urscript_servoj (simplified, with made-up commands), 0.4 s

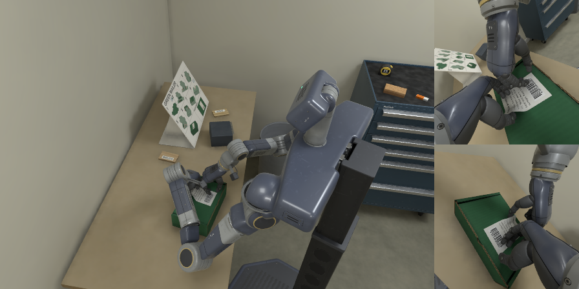R joints 30 39 -82 113 27 -85 28, 382 9 94, -7 -6 -100, 78 62 -9, 19, tips 15 30 124, 24 63 126, 7 64 125, -10 40 66, -21 39 60. L joints 37 43 -65 93 65 -83 -41, 450 63 94, 0 3 -100, -18 98 3, 41, tips 15 -21 124, 23 -77 125, 7 -77 124, -10 -41 65, -21 -39 59. Torso joints 597. Base. Camera -141 816 1241, 39 -62 -68, -83 -55 2
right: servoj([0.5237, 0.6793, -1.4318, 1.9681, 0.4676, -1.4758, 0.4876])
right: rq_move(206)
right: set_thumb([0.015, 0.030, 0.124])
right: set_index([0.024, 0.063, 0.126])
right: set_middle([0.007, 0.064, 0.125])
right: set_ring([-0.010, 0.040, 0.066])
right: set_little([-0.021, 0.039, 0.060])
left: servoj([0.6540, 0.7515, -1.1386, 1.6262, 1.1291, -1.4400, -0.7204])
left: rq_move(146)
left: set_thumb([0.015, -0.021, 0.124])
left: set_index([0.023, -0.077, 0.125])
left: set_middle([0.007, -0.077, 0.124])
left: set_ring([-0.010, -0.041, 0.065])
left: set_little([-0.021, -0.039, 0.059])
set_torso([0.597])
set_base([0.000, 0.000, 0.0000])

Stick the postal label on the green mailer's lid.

right: servoj([0.5210, 0.6786, -1.4343, 1.9626, 0.4694, -1.4804, 0.4876])
right: rq_move(205)
right: set_thumb([0.015, 0.030, 0.125])
right: set_index([0.024, 0.064, 0.125])
left: servoj([0.6724, 0.7425, -1.1476, 1.6289, 1.1215, -1.4516, -0.7311])
left: rq_move(158)
left: set_thumb([0.015, -0.022, 0.124])
left: set_index([0.023, -0.075, 0.125])
left: set_middle([0.007, -0.074, 0.124])
left: set_ring([-0.010, -0.041, 0.061])
left: set_little([-0.020, -0.040, 0.055])
set_base([0.000, 0.000, 0.0002])
